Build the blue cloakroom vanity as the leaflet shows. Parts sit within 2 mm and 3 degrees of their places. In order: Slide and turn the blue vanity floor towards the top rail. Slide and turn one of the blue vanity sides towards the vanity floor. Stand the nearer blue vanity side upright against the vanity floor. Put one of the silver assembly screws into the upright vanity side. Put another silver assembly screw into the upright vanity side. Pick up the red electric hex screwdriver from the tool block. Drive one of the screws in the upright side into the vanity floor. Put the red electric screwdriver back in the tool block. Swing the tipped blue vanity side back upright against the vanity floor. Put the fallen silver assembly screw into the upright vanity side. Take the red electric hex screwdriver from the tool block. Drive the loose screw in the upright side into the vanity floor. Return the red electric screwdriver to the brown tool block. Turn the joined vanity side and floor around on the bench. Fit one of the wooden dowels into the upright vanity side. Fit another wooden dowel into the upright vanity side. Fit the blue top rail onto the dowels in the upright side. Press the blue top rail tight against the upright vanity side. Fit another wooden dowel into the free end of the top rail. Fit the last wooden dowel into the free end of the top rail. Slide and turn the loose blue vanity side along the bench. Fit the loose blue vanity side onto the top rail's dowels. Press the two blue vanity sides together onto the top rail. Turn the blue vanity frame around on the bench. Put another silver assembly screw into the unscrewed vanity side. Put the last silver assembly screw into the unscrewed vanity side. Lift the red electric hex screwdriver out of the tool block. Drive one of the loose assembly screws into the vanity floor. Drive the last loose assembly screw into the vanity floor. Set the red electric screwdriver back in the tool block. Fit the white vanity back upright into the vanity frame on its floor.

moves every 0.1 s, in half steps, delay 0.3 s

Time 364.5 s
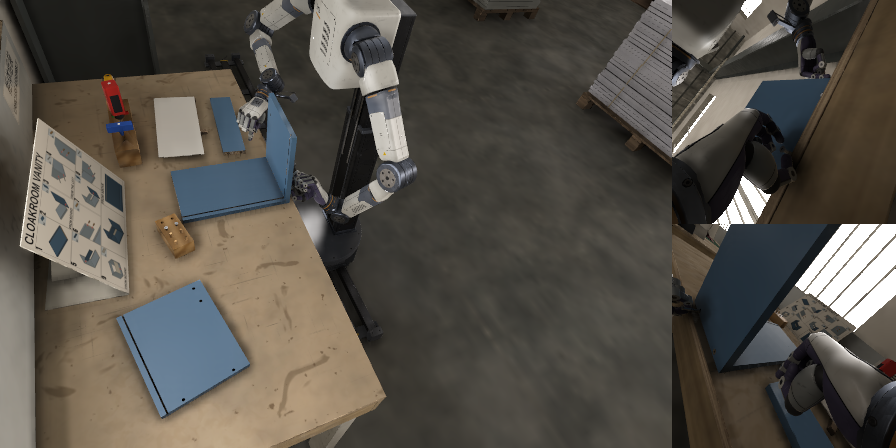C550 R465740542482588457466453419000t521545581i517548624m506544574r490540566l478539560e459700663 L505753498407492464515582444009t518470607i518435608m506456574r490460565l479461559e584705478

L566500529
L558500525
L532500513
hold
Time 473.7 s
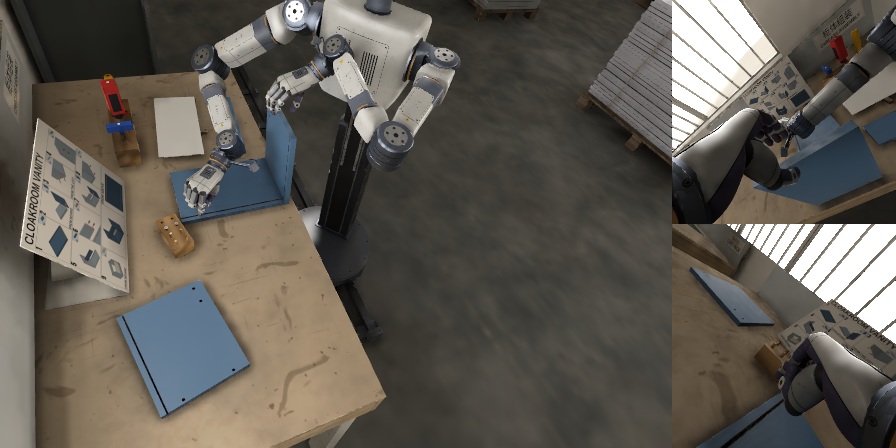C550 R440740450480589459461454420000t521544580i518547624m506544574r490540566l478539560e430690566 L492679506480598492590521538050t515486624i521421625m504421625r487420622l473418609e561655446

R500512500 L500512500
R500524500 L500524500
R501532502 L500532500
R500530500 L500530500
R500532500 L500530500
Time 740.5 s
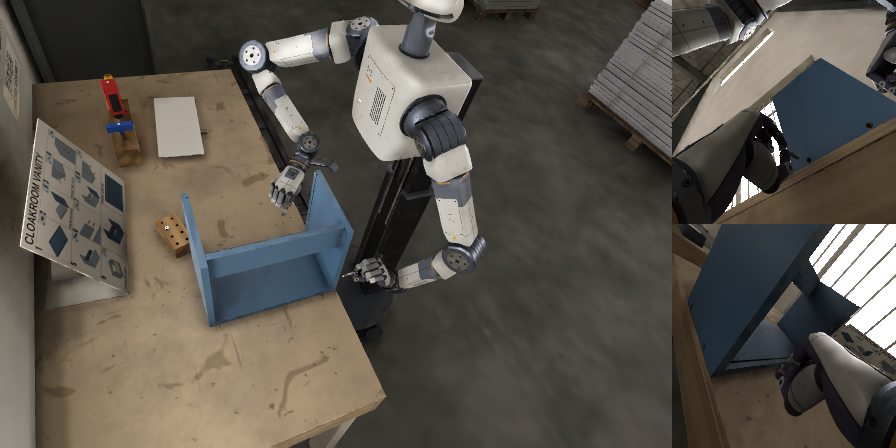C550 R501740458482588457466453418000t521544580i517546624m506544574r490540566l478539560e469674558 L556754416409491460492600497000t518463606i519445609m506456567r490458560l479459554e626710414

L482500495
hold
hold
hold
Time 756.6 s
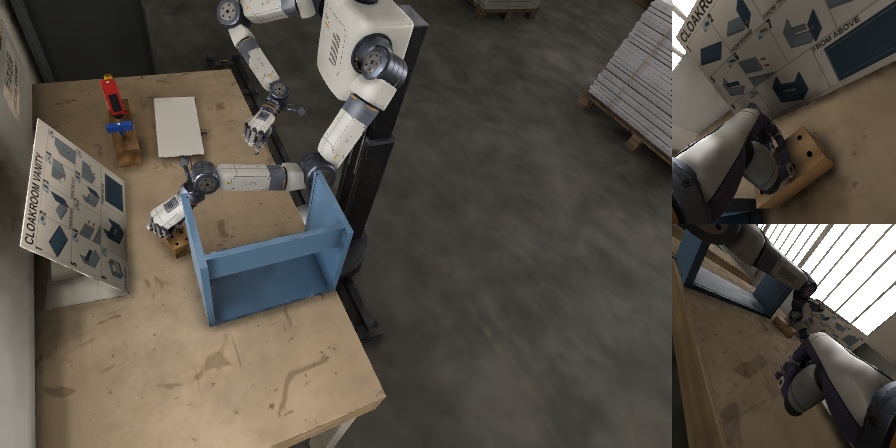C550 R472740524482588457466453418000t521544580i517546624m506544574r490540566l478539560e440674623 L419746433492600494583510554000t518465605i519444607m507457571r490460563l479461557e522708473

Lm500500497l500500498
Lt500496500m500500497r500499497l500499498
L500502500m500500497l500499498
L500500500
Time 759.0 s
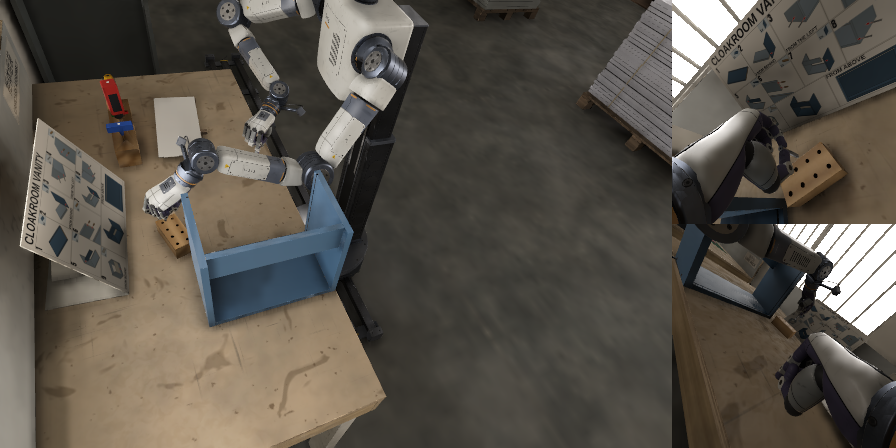C550 R472740524482588457466453418000t521544580i517546624m506544574r490540566l478539560e440674623 L420727434492600494583510554000t518463606i519446608m507455563r490458556l478458551e521706471

L584500577487518532500
L586502576487518532500t501495497
L589508569487518532500
L595512563486516535500
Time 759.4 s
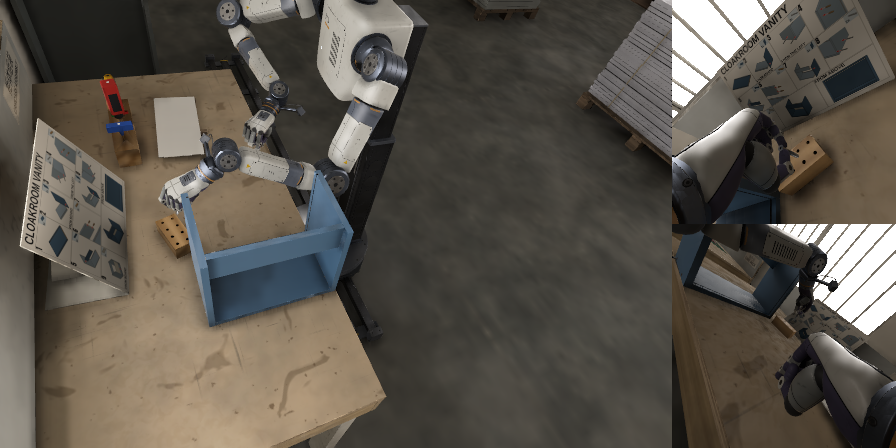C550 R472740524482588457466453418000t521544580i517546624m506543574r490540566l478539560e440674623 L431727445475596489585527545000t518463606i519446608m507455563r490458556l478458551e543717477

L600516557488514536500
L605518550489512535500
L608524543489510535500
L609528537489510535500
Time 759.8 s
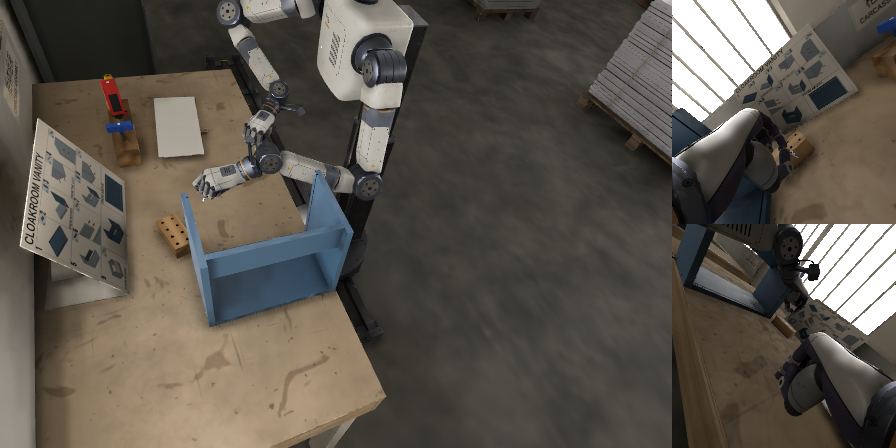C550 R472740524482588457466453418000t521544580i517546624m506543574r490540566l478539560e440674623 L448728458452586484580550532000t518463605i519446608m507455563r490458556l478458551e574721486

L610532539490508537500
L608530540490508537500
L603532543488504536500
L596536550488502536500
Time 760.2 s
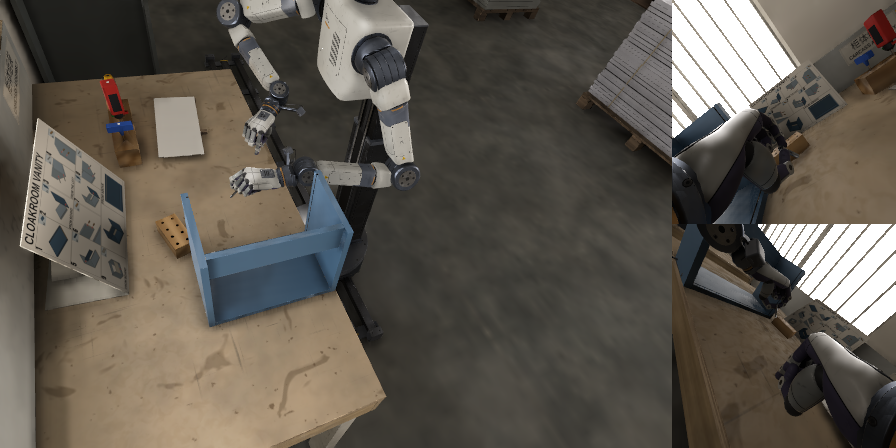C550 R472740524482588457466453418000t521544580i517546624m506544574r490540566l478539560e440674623 L469732466431571483567571522000t518463605i519446608m507455563r490458556l478458551e602713498

L585538560488500536500
L576540568488498536500e514484555
L566542574488494536500e503494531
L561544577486490535500e494504509
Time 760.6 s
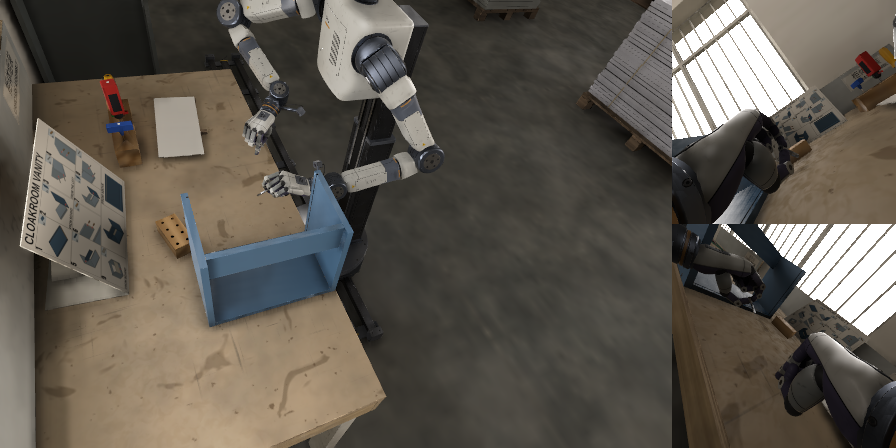C550 R472740524482588457466453418000t521544580i517546624m506544574r490540566l478539560e440674623 L489737476415549480547587514000t518463605i519446608m507455563r490458556l478458551e614705513

L554546582486488535500e481516496
L551546584486488535500e467528490
L547546586486488535500e451540486
L545546583486488535500e439544489
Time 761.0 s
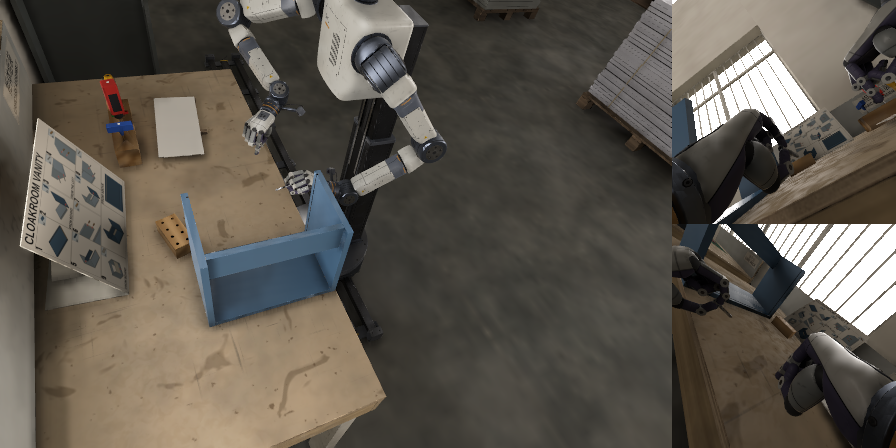C550 R472740524482588457466453418000t521544580i517546624m506544574r490540566l478539560e440674623 L503744490407525472524597507000t518463605i519446608m507455563r490458556l478458551e613705517

L538538568488490529500e440540503
L527528549492492521500e449530513
L511516529495496510500
hold
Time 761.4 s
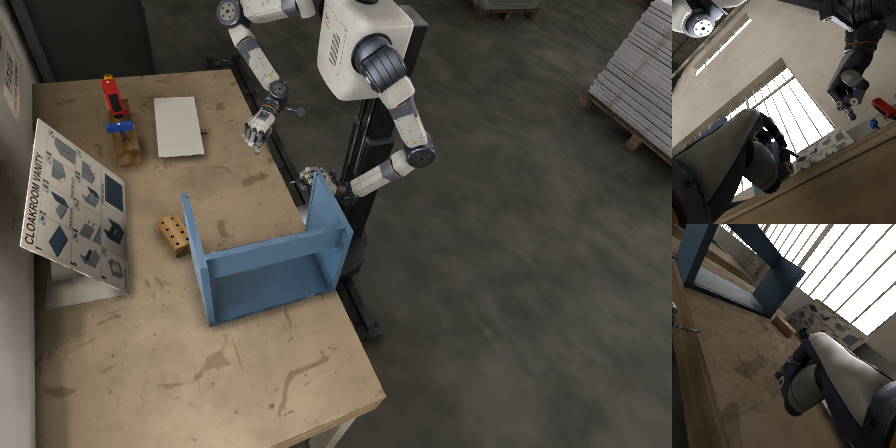C550 R472740524482588457466453418000t521544580i517546624m506544574r490540566l478539560e440674623 L513751506407499463499600500000t518463605i519446608m507455563r490458556l478458551e603712516

hold
hold
hold
B500503500
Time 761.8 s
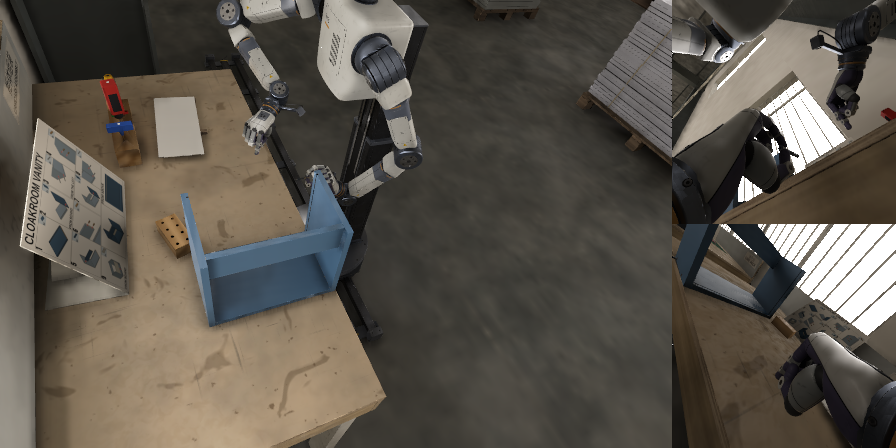C550 R472740524482588457466453418000t521544580i517546624m506543574r490540566l478539560e440674623 L516753511409491460492600496000t518463605i519446608m507455563r490458556l478458551e599714518

L500500500 B500511500
B499523500
B498536500
B499548500
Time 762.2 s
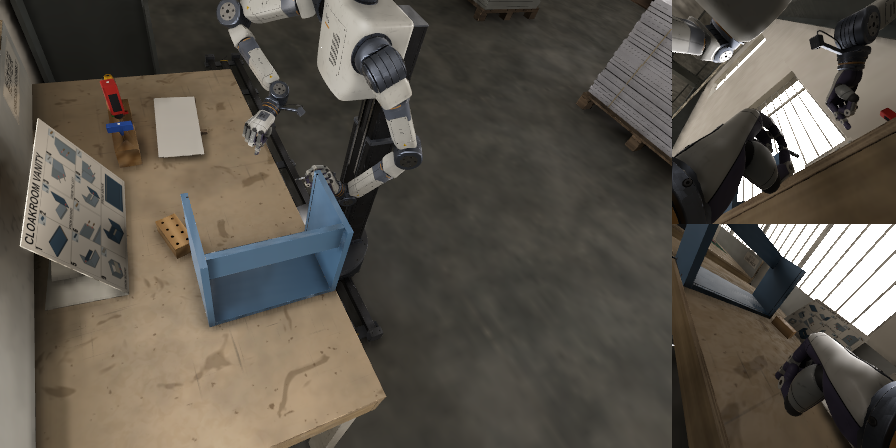C550 R472740524482588457466453418000t521544580i517546624m506543574r490540566l478539560e441674622 L516753511409492460493600496000t518463605i519446608m507455563r490458556l478458551e600714516

B499557500
B498562500
B497565500
B497566500
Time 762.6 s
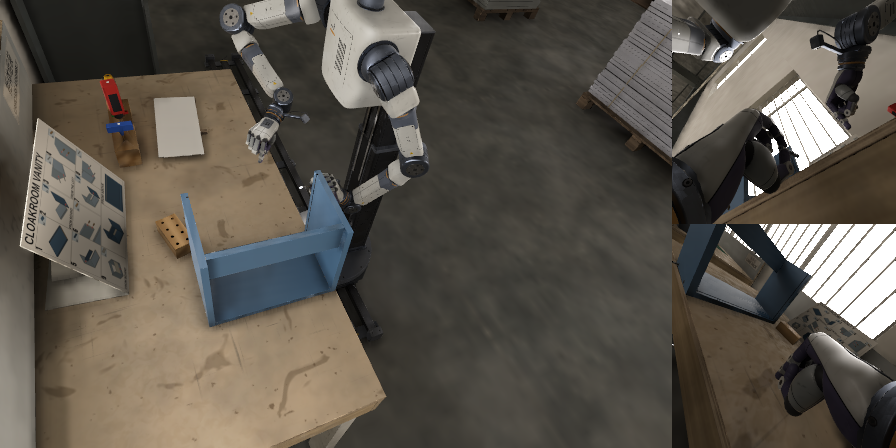C550 R479740509482588457466453418000t521544580i517546624m506544574r490540566l478539560e448674605 L523753496409492460493600496000t518463605i519446608m507455563r490458556l478458551e607714499

B498566500
B499562500
B498554500
B498546500
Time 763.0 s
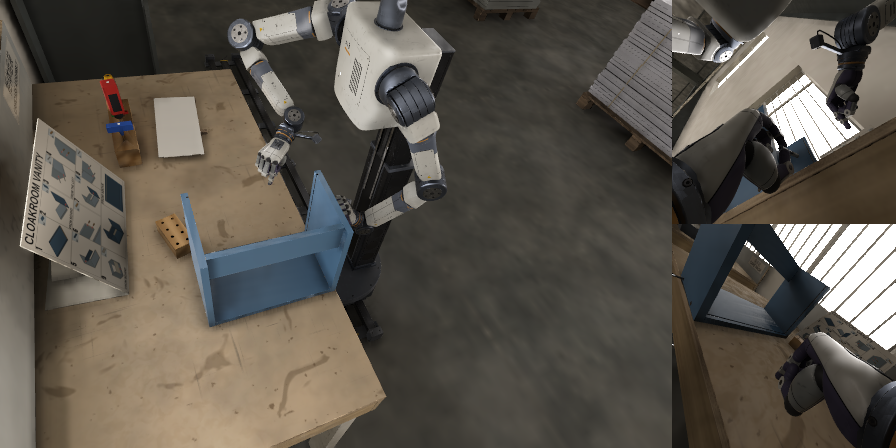C550 R490740483482588457466453418000t521544580i517546624m506544574r490540566l478539560e459674579 L534753471409492461493600496000t518463605i519446608m507455563r490458556l478458551e619714473

B499535500
B499523500
B500511500
hold
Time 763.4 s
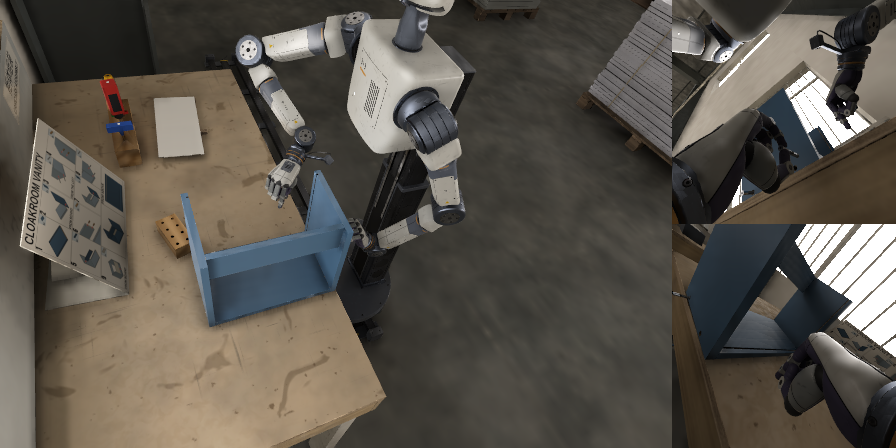C550 R499740462482589457466453418000t521544580i517546624m506544574r490540566l478539560e467674561 L543754450408492461493600497000t518463605i519446608m507455563r490458556l478458551e627714455

hold
Li500504498
hold
hold
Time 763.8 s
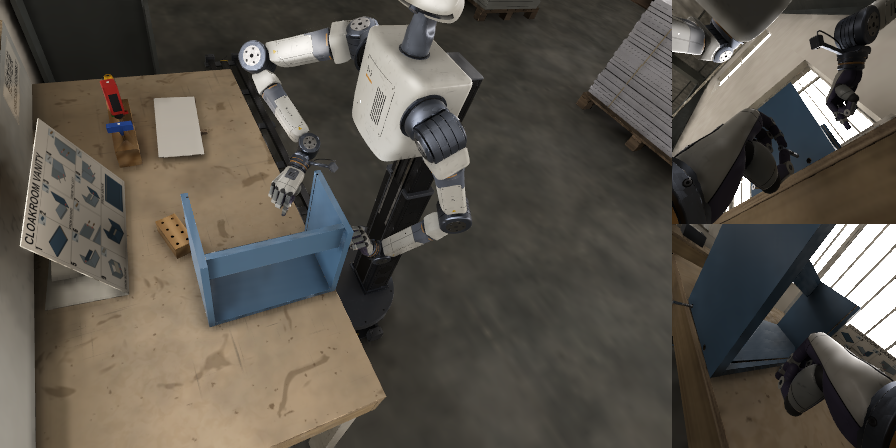C550 R500740459482588457466453418000t521544580i517546624m506544574r490540566l478539560e468674558 L544754446408492461493600496000t518463605i519446608m507455563r490458556l478458551e628714452

hold
hold
hold
hold
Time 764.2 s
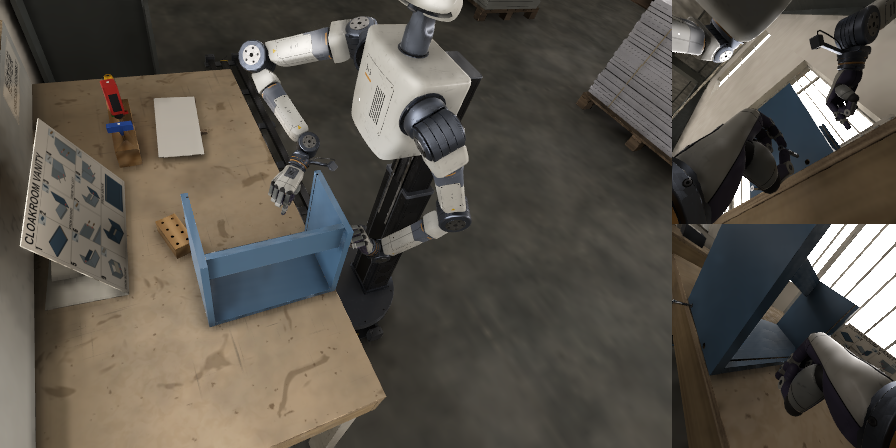C550 R500740459482588457466453418000t521544580i517546624m506544574r490540566l478539560e468674558 L544753446409492460493600496000t518463605i519445608m507455562r490458556l478458551e628714453

hold
L496500498
L493500497
L490500495
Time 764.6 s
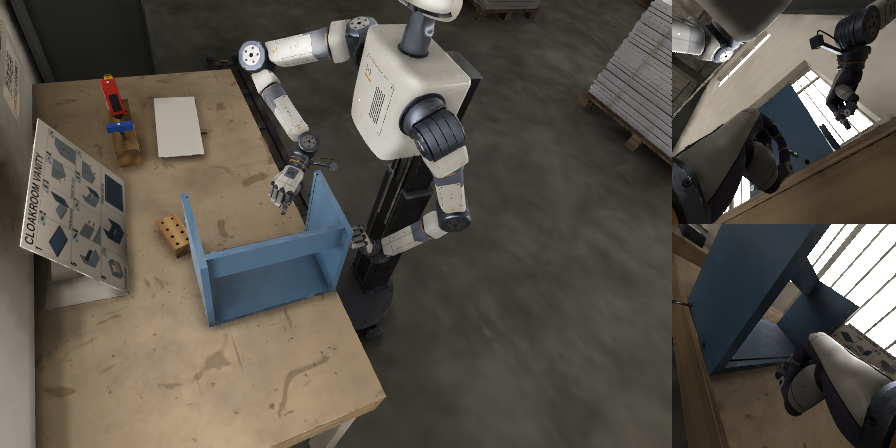C550 R500740459482588457466453418000t521544580i517546624m506544574r490540566l478539560e468674558 L544753446409492460493600496000t518463605i519445608m507455562r490458556l478458551e628714453

L487500494
L483500492
L483500492
L483500492
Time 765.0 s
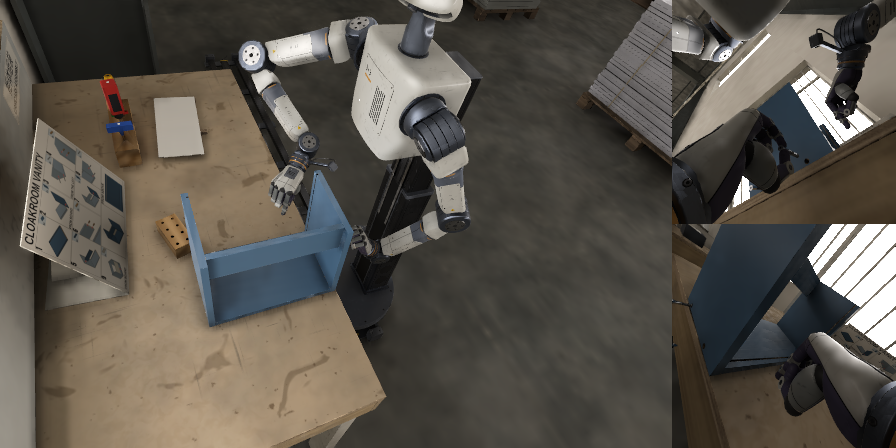C550 R500740459482588457466453418000t521544580i517546624m506543574r490540566l478539560e468674558 L543753445409492460493600496000t518463605i519445608m507455562r490458556l478458551e627715452

L483500492
L483500492
L484500494
L484500494
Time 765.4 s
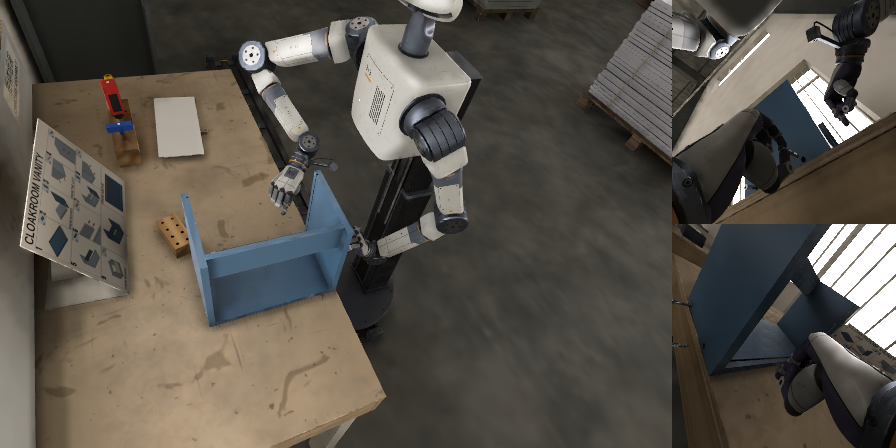C550 R500740459482588457466453418000t521544580i517546624m506543574r490540566l478539560e468674558 L539753444409492461493600496000t518463605i519445608m507455562r490458556l478458551e625716451

L486500492
L487500494
L487500494
L491500496
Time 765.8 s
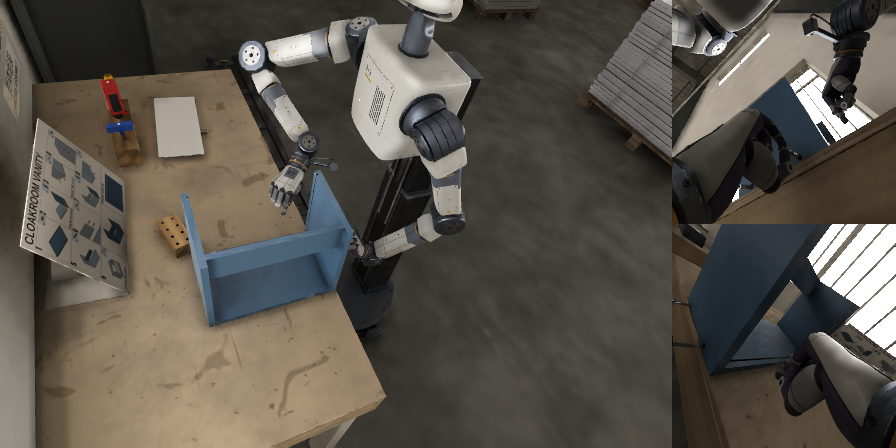C550 R500740459482588457466453418000t521544580i517546624m506544574r490540566l478539560e468674558 L536753442409492461493600496000t518463605i519445608m507455562r490458556l478458551e623717451

L493500497
hold
hold
hold
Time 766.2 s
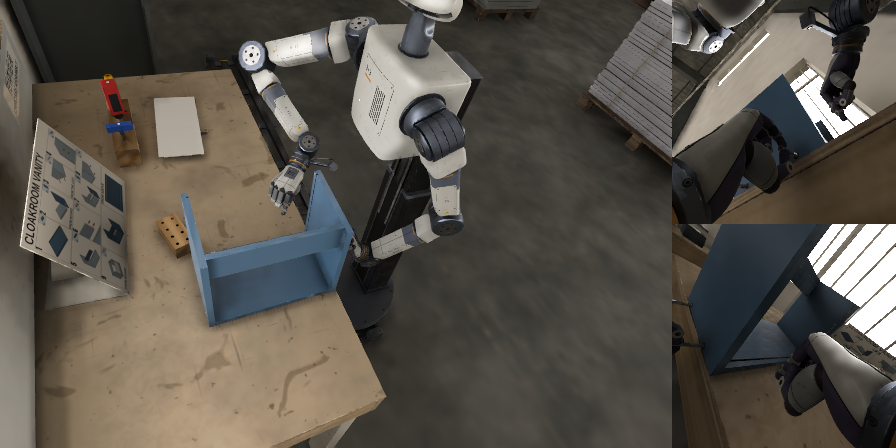C550 R500740459482588457466453418000t521544580i517546624m506544574r490540566l478539560e468674558 L534754442408492461493600496000t518463605i519445608m507455562r490458556l478458551e622717451

L496502498
L491502496
L488500496
L491500496
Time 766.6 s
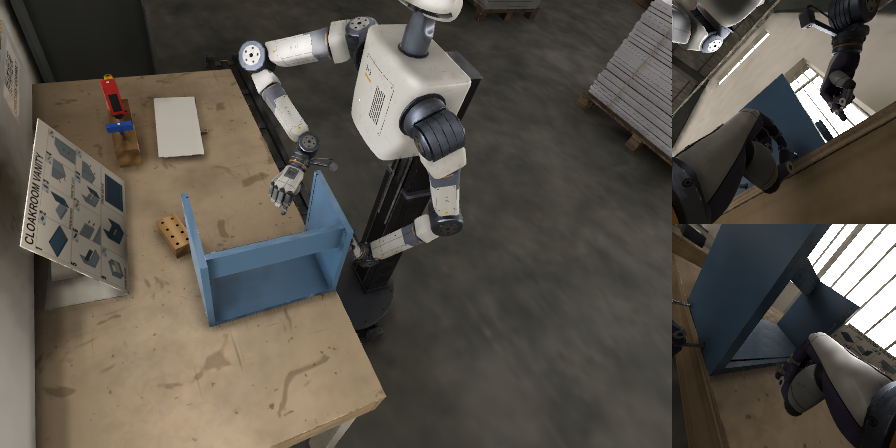C550 R500740459482588457466453418000t521544580i517546624m506544574r490540566l478539560e468674558 L533754441408492461493600496000t518463605i519445608m507455562r490458556l478458551e622717451

L492500495
L493500497
hold
L497500499
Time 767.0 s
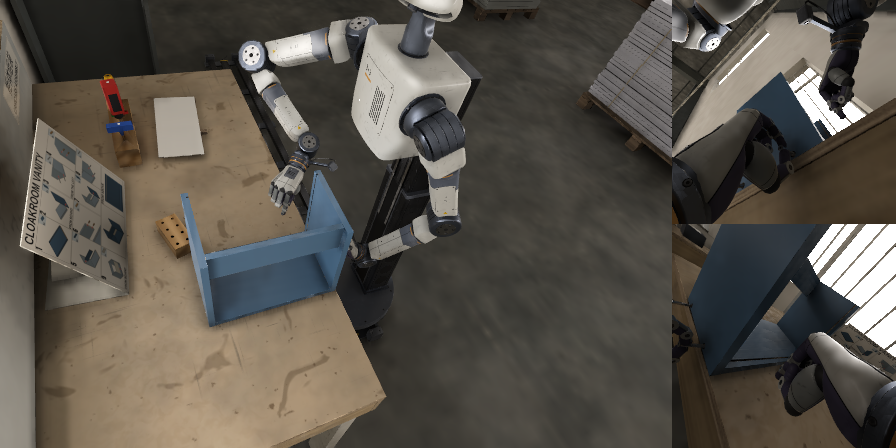C550 R500740459482588457466453418000t521544580i517546624m506544574r490540566l478539560e468674558 L531754440409492460493600496000t518463605i519445608m507455562r490458556l478458551e621718450

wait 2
Lt500498499i500502499
Lt500500501i500501500
Lt500502500i500498500
Lt500504500i499496500
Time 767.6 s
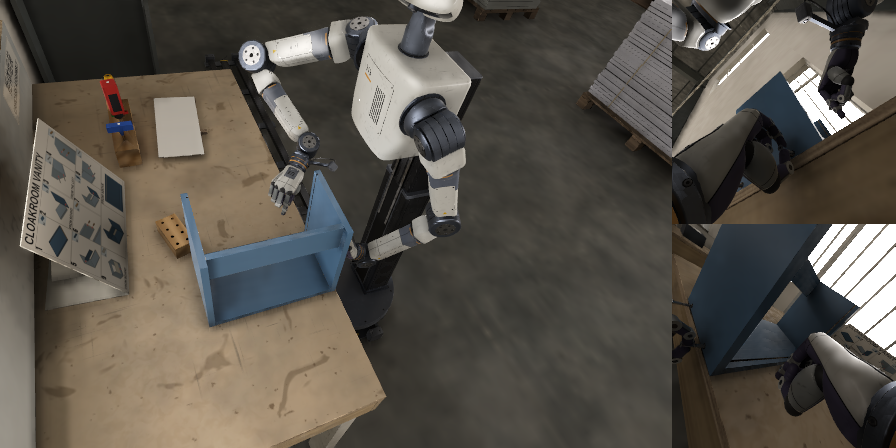C550 R500740459482588457466453418000t521544580i517546624m506543574r490540566l478539560e468674558 L531754440408492461493600496000t518463605i519445608m507455562r490458556l478458551e620718450

Lt500508501i499491499m500501503r500501502l500501501
Lt500508502i499492500m500501507r500501504l500501504
Lt499504501m500502507l500501503
Lt499500500m500501507r500501506l501501505
